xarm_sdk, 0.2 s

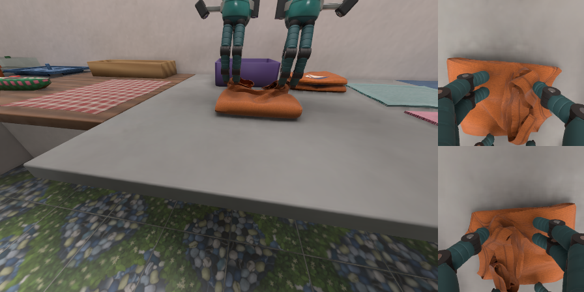R 566 -60 60, -4 1 -100, -100 2 4, 55, tips 0 -37 145, 12 36 147, -12 35 146. L 564 60 63, -5 0 -100, 100 -2 -5, 56, tips 0 37 146, 12 -35 147, -12 -36 147. Base. Head 11 34. Camera 181 18 117, 81 16 -56, 20 -98 0
right.set_servo_cartesian([565.9, -59.7, 60.1, 177.4, 0.3, -91.4])
right.set_gripper_position(372)
right.move_thumb(0.0, -36.9, 145.3)
right.move_index(11.5, 35.5, 146.6)
right.move_middle(-11.5, 35.3, 146.4)
left.set_servo_cartesian([563.7, 59.6, 63.0, -177.2, 0.2, 89.0])
left.set_gripper_position(375)
left.move_thumb(0.0, 37.0, 145.6)
left.move_index(11.5, -35.5, 146.8)
left.move_middle(-11.5, -36.0, 146.8)
base.move(0.0, 0.0, 0.0)
head.move(11.5, 34.4)

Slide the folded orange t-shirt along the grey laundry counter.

right.set_servo_cartesian([564.5, -59.6, 61.1, 181.4, 0.2, -91.3])
right.set_gripper_position(375)
right.move_thumb(0.0, -37.3, 145.3)
right.move_index(11.5, 35.8, 146.6)
right.move_middle(-11.5, 36.0, 146.5)
left.set_servo_cartesian([562.8, 60.0, 64.5, -181.4, 0.3, 89.1])
left.set_gripper_position(378)
left.move_thumb(0.0, 37.3, 145.5)
left.move_index(11.5, -36.2, 146.6)
left.move_middle(-11.5, -36.6, 146.8)
base.move(0.1, -0.1, 0.0)
head.move(11.3, 34.4)
